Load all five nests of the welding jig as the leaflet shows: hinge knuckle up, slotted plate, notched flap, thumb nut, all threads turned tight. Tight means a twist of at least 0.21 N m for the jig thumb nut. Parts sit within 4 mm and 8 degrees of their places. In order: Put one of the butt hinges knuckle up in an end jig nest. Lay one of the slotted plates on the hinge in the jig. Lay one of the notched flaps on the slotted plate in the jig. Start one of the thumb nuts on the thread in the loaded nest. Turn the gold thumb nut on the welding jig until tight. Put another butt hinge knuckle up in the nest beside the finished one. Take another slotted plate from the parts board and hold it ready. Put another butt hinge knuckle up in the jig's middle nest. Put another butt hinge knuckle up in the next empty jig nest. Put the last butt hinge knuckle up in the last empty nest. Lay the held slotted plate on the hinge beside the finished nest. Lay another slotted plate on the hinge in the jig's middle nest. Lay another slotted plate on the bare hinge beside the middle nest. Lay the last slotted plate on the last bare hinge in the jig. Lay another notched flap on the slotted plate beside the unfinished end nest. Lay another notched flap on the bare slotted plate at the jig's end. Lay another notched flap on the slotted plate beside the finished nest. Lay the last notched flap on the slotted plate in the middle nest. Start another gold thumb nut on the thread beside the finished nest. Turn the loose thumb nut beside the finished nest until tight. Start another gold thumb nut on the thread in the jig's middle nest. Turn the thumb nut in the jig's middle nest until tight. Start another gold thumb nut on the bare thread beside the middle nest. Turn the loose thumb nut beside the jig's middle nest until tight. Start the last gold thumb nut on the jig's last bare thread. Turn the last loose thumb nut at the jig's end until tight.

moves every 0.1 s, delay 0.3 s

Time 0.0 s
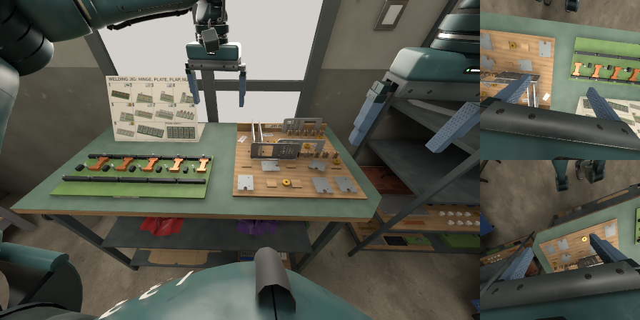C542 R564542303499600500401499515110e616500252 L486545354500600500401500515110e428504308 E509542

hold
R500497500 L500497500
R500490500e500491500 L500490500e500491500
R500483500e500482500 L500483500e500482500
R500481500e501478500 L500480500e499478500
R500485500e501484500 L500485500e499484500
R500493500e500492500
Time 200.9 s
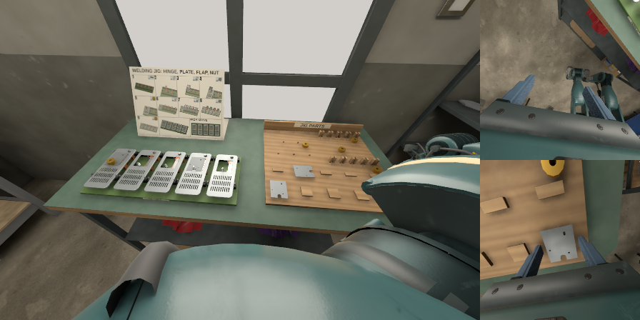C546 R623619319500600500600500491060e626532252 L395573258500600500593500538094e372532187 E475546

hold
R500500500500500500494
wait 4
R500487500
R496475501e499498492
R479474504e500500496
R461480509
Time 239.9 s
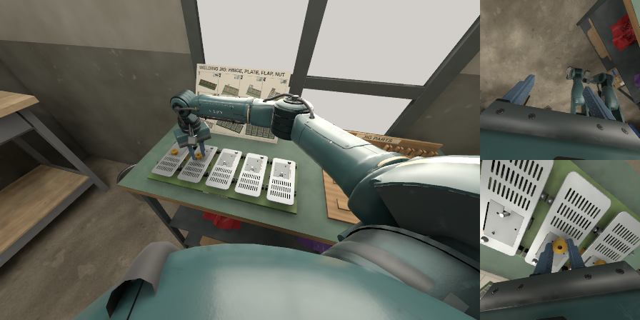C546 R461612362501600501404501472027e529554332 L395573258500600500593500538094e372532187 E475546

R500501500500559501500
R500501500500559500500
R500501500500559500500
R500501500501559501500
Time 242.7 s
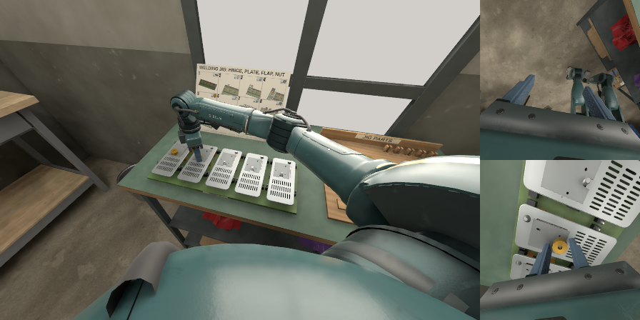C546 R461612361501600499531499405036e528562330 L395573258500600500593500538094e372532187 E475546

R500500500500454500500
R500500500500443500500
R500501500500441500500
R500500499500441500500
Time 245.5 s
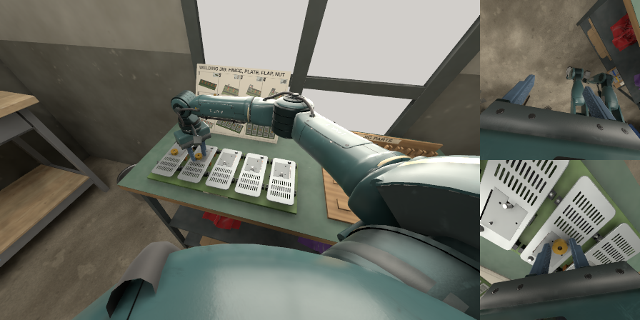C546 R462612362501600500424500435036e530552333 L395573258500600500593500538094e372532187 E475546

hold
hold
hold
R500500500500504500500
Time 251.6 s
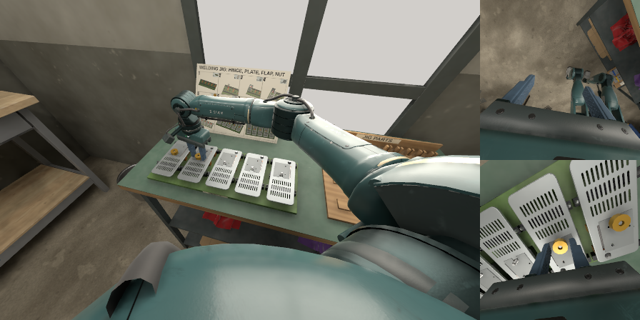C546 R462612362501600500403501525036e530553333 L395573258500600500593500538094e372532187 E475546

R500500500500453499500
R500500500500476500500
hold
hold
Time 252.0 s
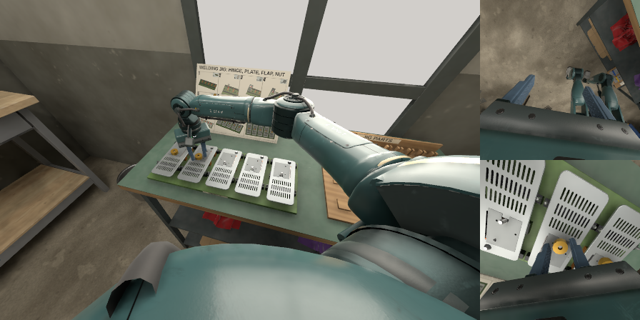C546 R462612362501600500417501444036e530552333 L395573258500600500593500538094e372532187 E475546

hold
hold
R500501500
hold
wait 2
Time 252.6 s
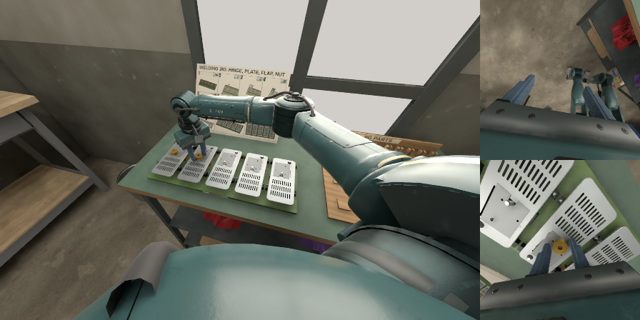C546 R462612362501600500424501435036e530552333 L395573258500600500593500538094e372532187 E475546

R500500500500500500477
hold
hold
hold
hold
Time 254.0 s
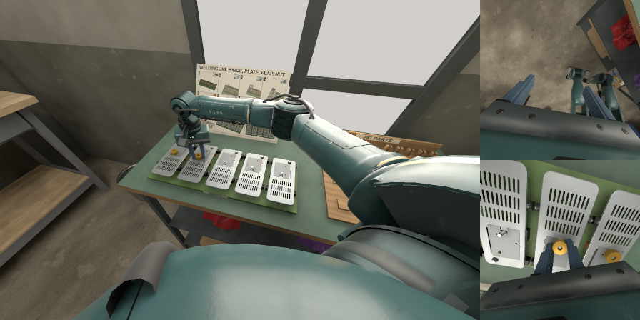C546 R462612361501600500400501503025e529554332 L395573258500600500593500538094e372532187 E475546

R500500500500560501500
R500500500500560501500
R500500500500559500500
R500500500501559500500
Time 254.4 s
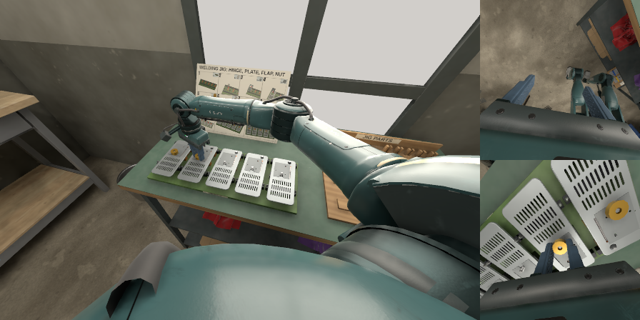C546 R462612361501600500437501578025e529555332 L395573258500600500593500538094e372532187 E475546

R500500500501560500500
R501500500501560500500
R501500500501559500500
R500500500501559500500
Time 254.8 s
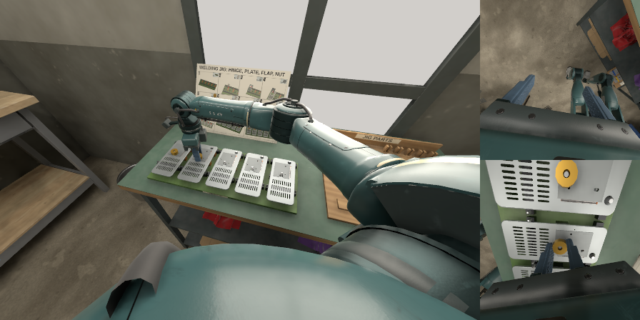C546 R462613361501600500518500598025e529556332 L395573258500600500593500538094e372532187 E475546

R500500500500559500500
R500500500500560500500
R500500500501560500500
R500500500501559500500e499507498
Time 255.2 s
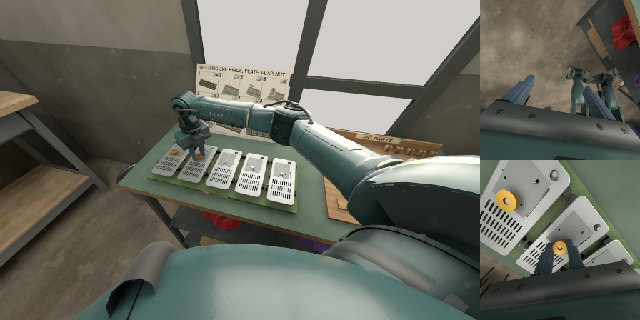C546 R462613361501600500586499551025e529558332 L395573258500600500593500538094e372532187 E475546

R500500500500559500500
R500500500500560501500
R500500500500547501500
R500500500500524500500
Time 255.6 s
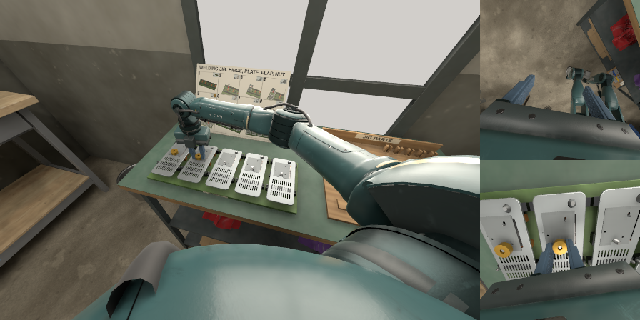C546 R462613361501600500595499469025e529560331 L395573258500600500593500538094e372532187 E475546

hold
hold
R500500500500500500511
hold
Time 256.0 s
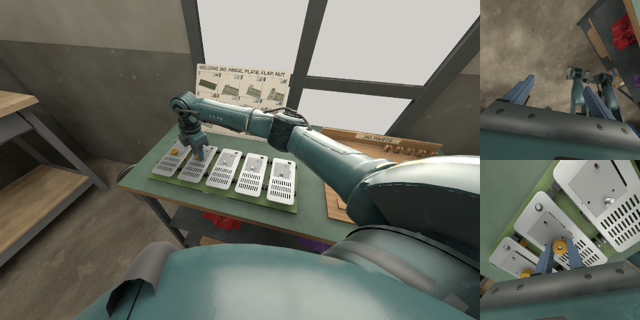C546 R462613361501600500565499424025e529561330 L395573258500600500593500538094e372532187 E475546

hold
hold
R500500500500496500500
R500500500500476500500
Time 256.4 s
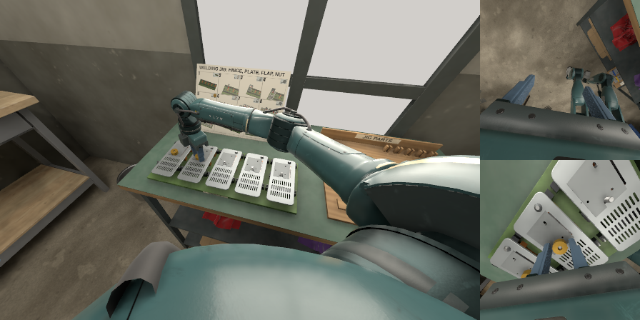C546 R462613361501600500565499424036e529561330 L395573258500600500593500538094e372532187 E475546

R500499500500454500500
R500499500500443500500
R500500500500441500500
R500500500500441500500
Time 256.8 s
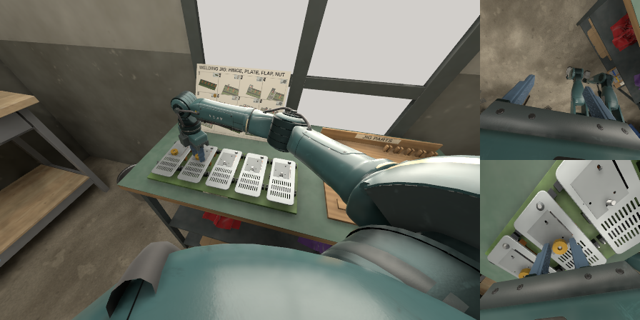C546 R462613361501600500581499441036e529560331 L395573258500600500593500538094e372532187 E475546

R500500500500441500500
R500500500500440500500
R500500500500440500500
R500500501500441500500
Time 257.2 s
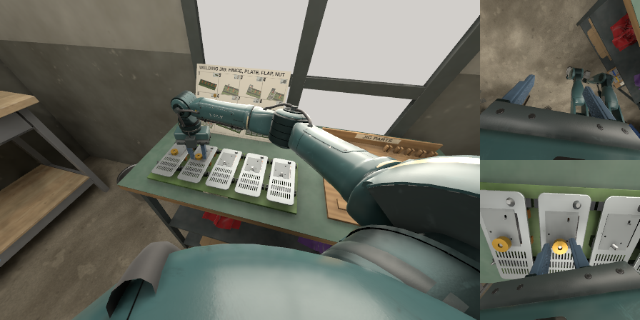C546 R462613361501600500598499521036e529558331 L395573258500600500593500538094e372532187 E475546

R500500500500441500500
R501500500500441500500
R501500500500441500500
R500500500500440500500
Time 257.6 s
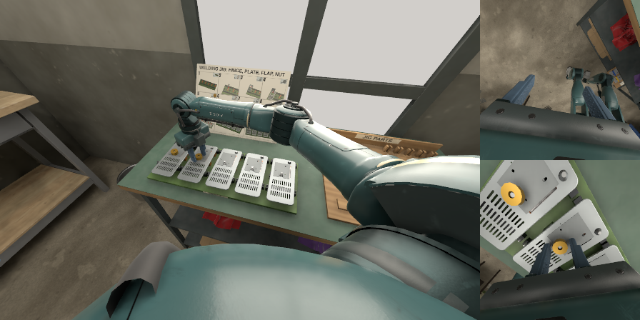C546 R462613362501600500548500588036e529556332 L395573258500600500593500538094e372532187 E475546

R499500500500440500500
R500500500500441499500
R500500500500441499500
R500500500500441500500
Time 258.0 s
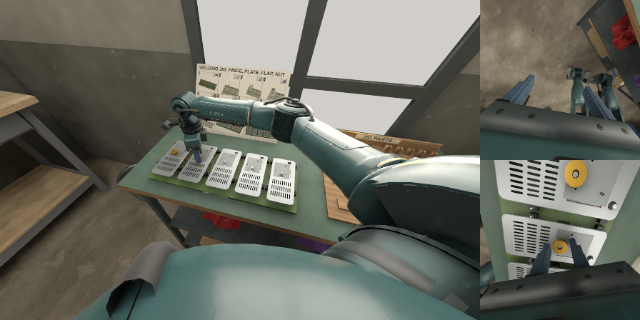C546 R462613362501600500464500593036e530555332 L395573258500600500593500538094e372532187 E475546

R500500500500441500500
R500500500500441500500
R500500500500440500500
R500500500500440500500
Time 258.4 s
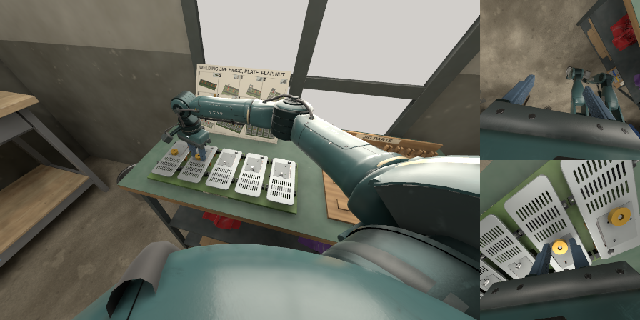C546 R462613362501600500406501535036e530553333 L395573258500600500593500538094e372532187 E475546

R500500500500444499500e500502499
R500500500500464499500
hold
R500500500
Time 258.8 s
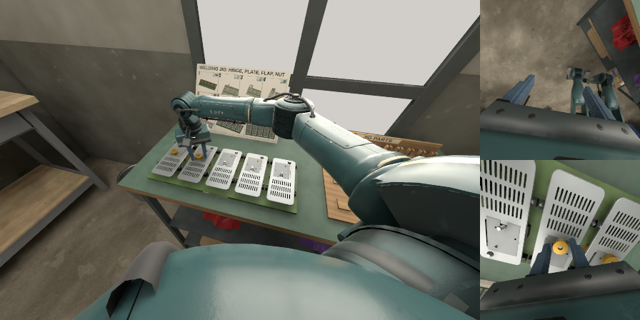C546 R462613362501600500412501452036e530553333 L395573258500600500593500538094e372532187 E475546

hold
R500500500500500500477
hold
hold
hold
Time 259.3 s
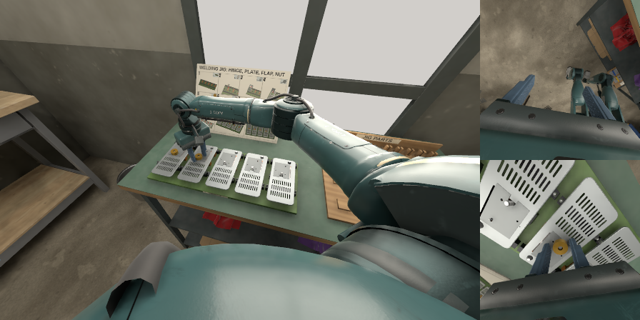C546 R462613362501600500424501434036e529553333 L395573258500600500593500538094e372532187 E475546

hold
hold
R500500500500504500500
R500500500500524500500
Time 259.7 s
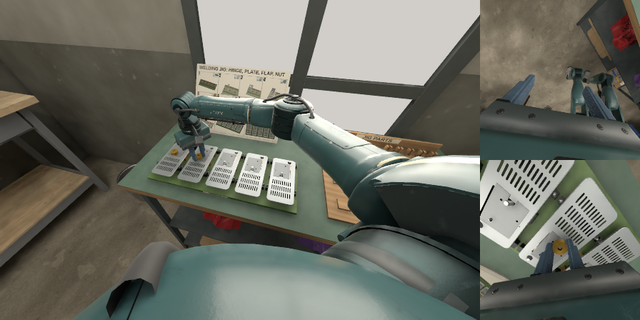C546 R462613361501600500425501434025e530553333 L395573258500600500593500538094e372532187 E475546

R500500500500546500500
R500500500500558500500
R500500500500560501500
R500500500500560501500
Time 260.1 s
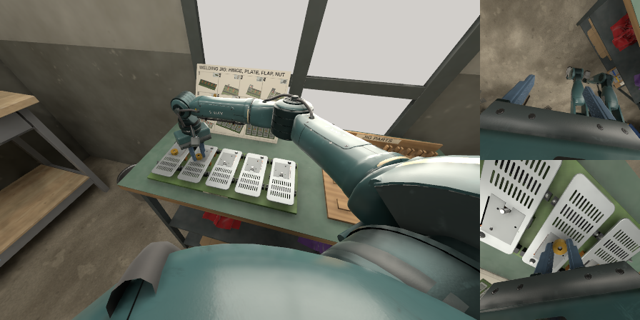C546 R462613361501600500407501462025e529554332 L395573258500600500593500538094e372532187 E475546

R500500500500560500500
R500500500500560500500
R501500500500560501500
R501500500501560501500
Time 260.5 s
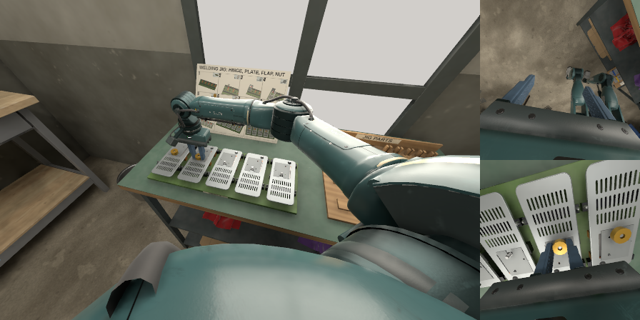C546 R462613361501600500411501546025e529555332 L395573258500600500593500538094e372532187 E475546

R501500500501560500500
R501500500500560500500
R501500500500560500500
R501500500500560500500
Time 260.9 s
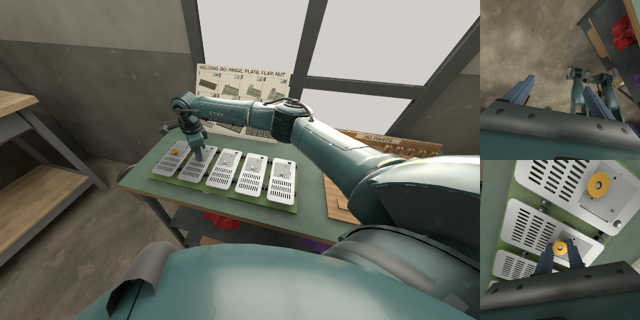C546 R462613361501600500477500597025e530556332 L395573258500600500593500538094e372532187 E475546

R501500500500561500500
R501500500500561500500
R501500500500560500500
R501500500500560500500
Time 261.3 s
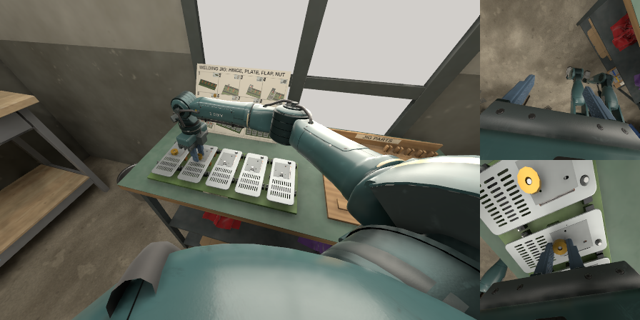C546 R462613361501600500560499580025e529557332 L395573258500600500593500538094e372532187 E475546

R500499500500560500500
R500499500500560500500
R500499500500559500500
R500499500500552500500
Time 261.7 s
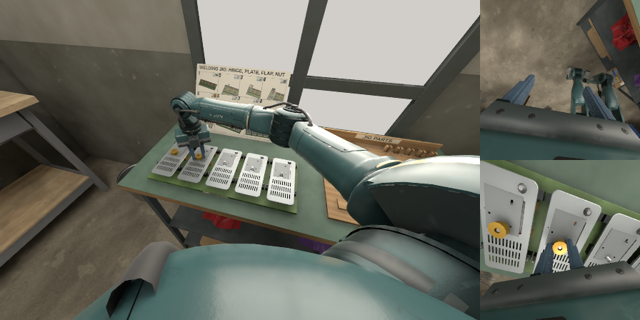C546 R462613362501600500600499506025e529559331 L395573258500600500593500538094e372532187 E475546

R500499500501543500500
R500499500501533500500
R500499500500524500500
R500499500500514501500
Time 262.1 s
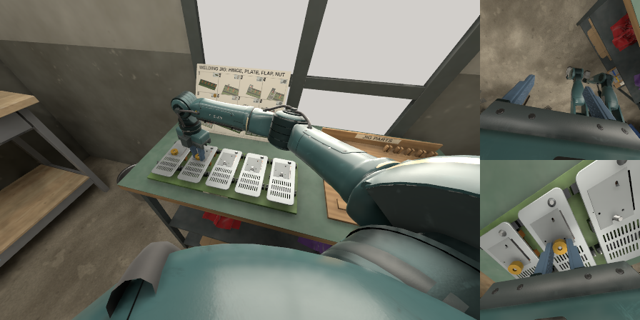C546 R462613361501600500578499437025e529560331 L395573258500600500593500538094e372532187 E475546

hold
R500499500500503500500
hold
R500499500500501500500
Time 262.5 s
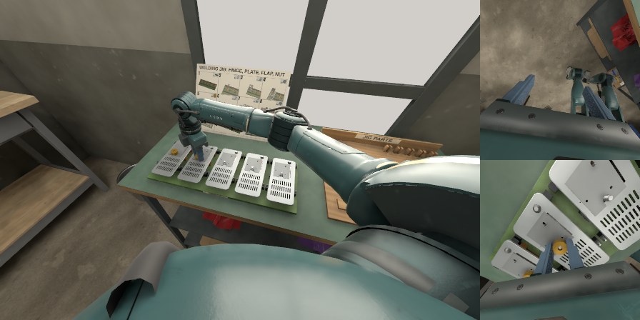C546 R462613361501600500562500422025e529561331 L395573258500600500593500538094e372532187 E475546

R500499500500501500512
hold
hold
hold
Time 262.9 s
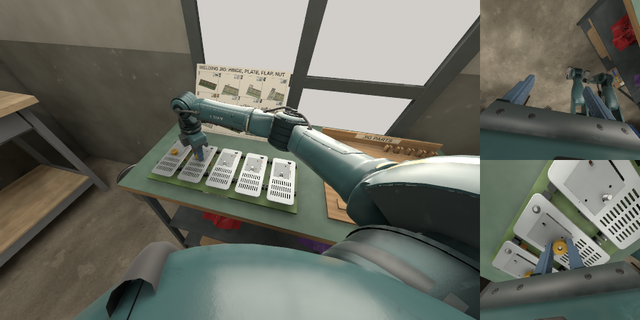C546 R462613361501600500561499421027e529561331 L395573258500600500593500538094e372532187 E475546

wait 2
R500488500
R503476500500499500505e501493503
R515472500500497500500
R531478501500495500500
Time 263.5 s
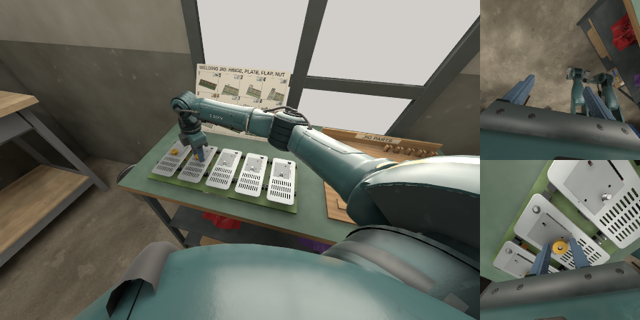C546 R462613361501600500561499421037e529560331 L395573258500600500593500538094e372532187 E475546

R546487502500494500500
R555496501500492500500
R558502500500491500500
R559502500499491500500
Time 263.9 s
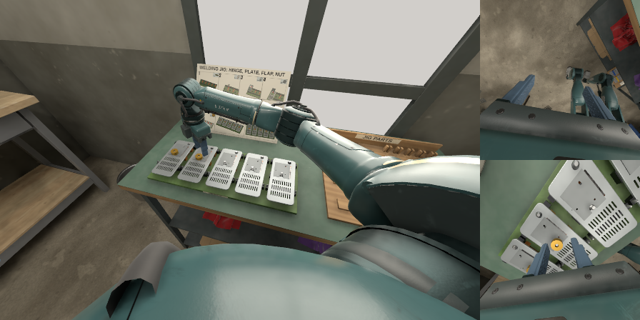C546 R470602362501600500565500424042e541558334 L395573258500600500593499538094e372532187 E475546

R559502501499491500500
R559502501499491500500
R559502501500491500500
R559502500500491499500
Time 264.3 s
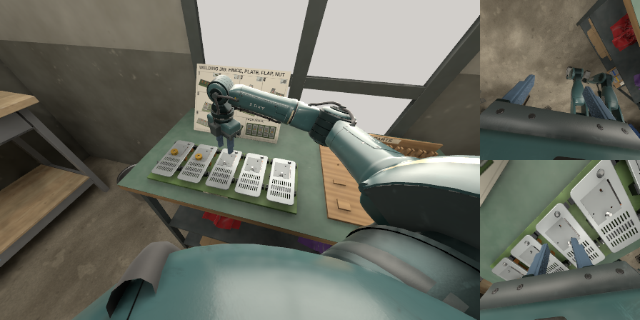C546 R494602361500600500574500433042e565559332 L395573258501600500593499538094e372532187 E475546

R559502501500491499500
R558502501499491500500
R559502501499491500500
R559502500500491500500
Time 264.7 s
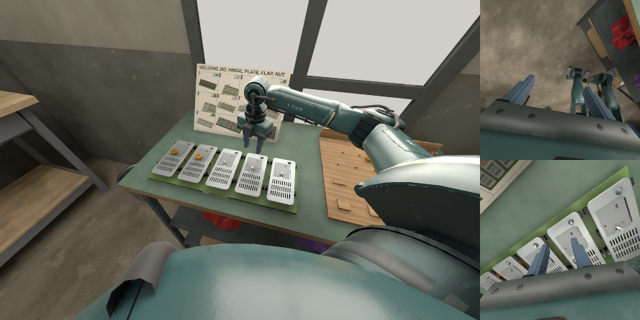C546 R519603361500600501582500443042e586557325 L395573258501600500593499538094e372532187 E475546

R559501501500491499500
R558501501500491499500
R558502501500491500500
R559502500500491500500
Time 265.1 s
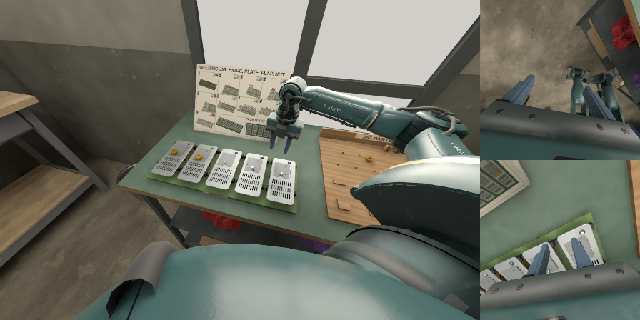C546 R544604361500600500589500454042e603552313 L395573258500600500593499538094e372532187 E475546

R559501501500491500500
R559501501500490499500
R558502501500490499500
R559502501500491500500
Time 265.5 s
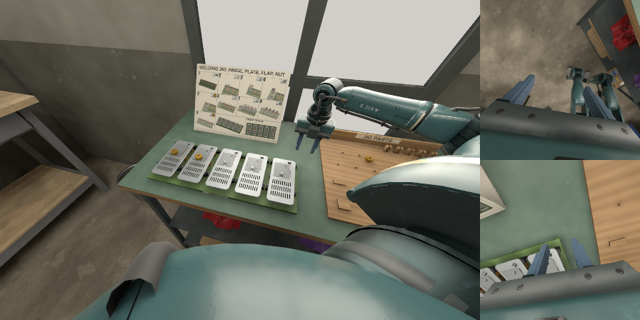C546 R568604361500600500594500466042e614545301 L395573258500600500593499538094e372532187 E475546

R559502501500491500500
R559502500500491500500
R558502500500491500500
R559501501500491499500
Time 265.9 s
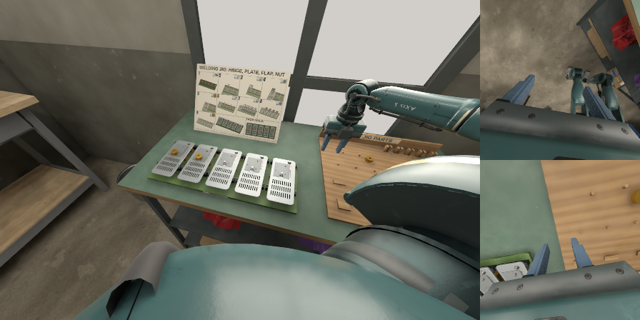C546 R593605362500600500598500479042e619538292 L395573258500600500593499538094e372532187 E475546

R559501501500491499500
R555503501500491500500
R538509501500494500500
R519514500500497499500
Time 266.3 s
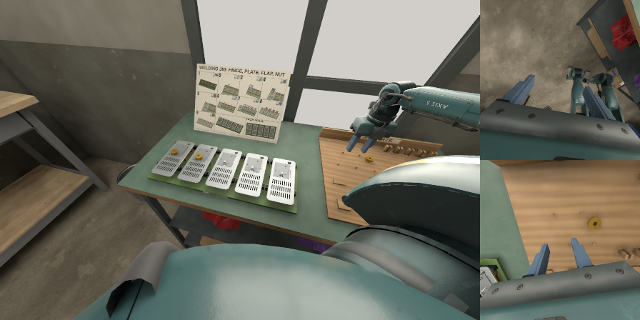C546 R618605361500600500600500492042e621536289 L395573258500600500593499538094e372532187 E475546

R506511500500498499500
hold
hold
hold
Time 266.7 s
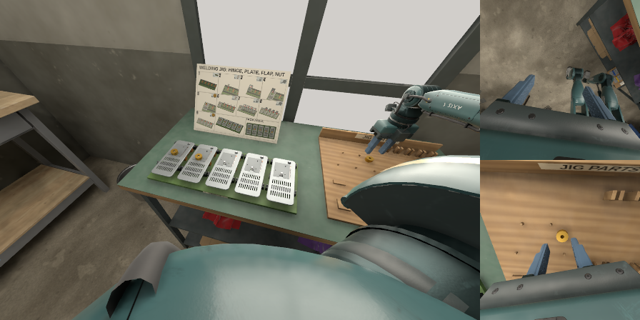C546 R631609361500600500600500500042e620537290 L395573258500600500593500538094e372532187 E475546

hold
R501508501500501500500
R502515502500502500500
R501517502500502500500
R500514501
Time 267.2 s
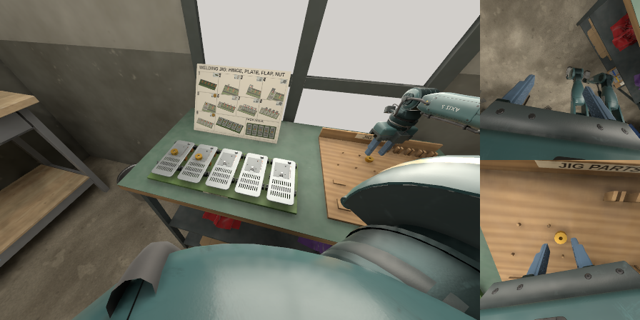C546 R631609362500600500600500500042e620538290 L395573258500600500593500538094e372532187 E475546

R500510500
R500508500
R500505500
R499503500
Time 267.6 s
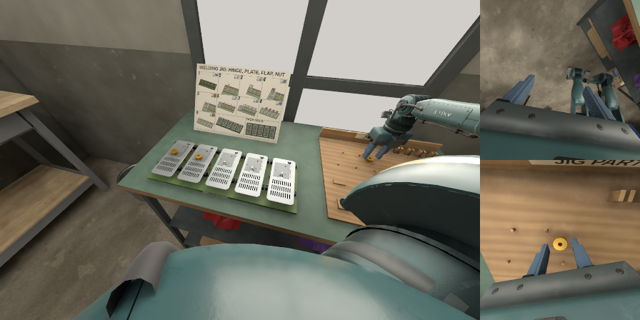C546 R632616362500600500600500498042e619539292 L395573258500600500593500538094e372532187 E475546

hold
R500501500
R500500500500500500471
R500500500
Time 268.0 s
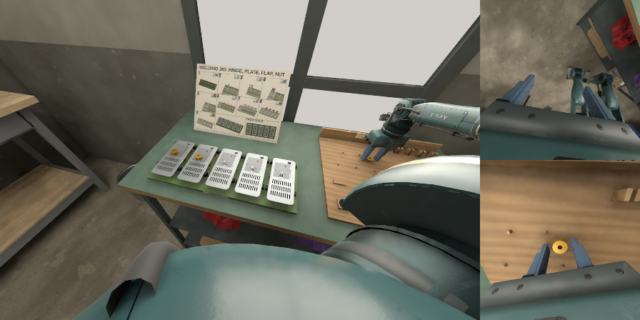C546 R632617362500600500600500498042e619540292 L395573258500600500593500538094e372532187 E475546

hold
hold
hold
hold
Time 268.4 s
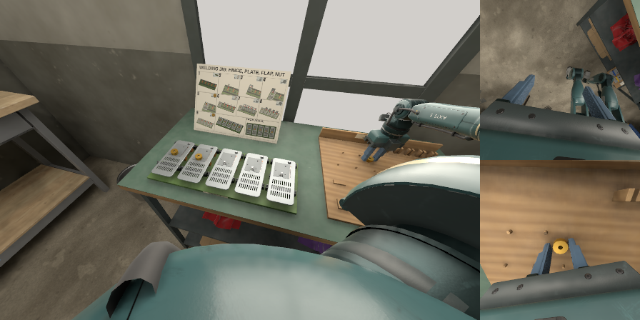C546 R632618362500600500600500498027e619540292 L395573258500600500593500538094e372532187 E475546

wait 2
R500488500
R497476500500498500500
R482472499500486500500
R465478498500471500500e505496491
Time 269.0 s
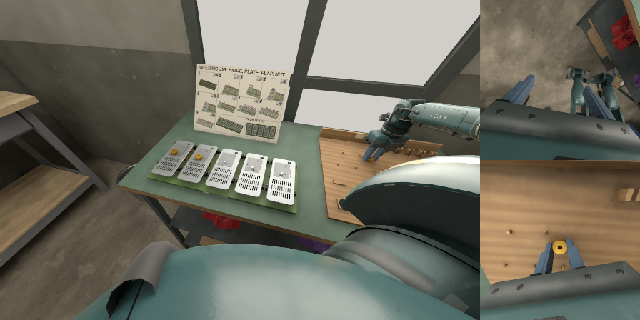C546 R632616362500600500600500498026e619539292 L395573258500600500593500538094e372532187 E475546

R451487497500461500500
R445494497500457500500
R442497496500455500500
R441498496500454501500
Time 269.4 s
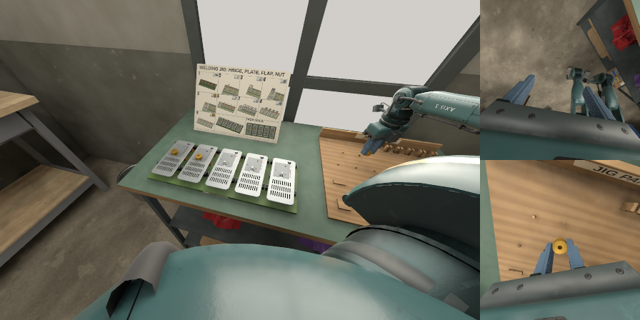C546 R619607362500600500594500533026e621537289 L395573258500600500593500538094e372532187 E475546

R442497496500454501500
R442497496500455501500
R442497496500455500500
R442497497500455500500
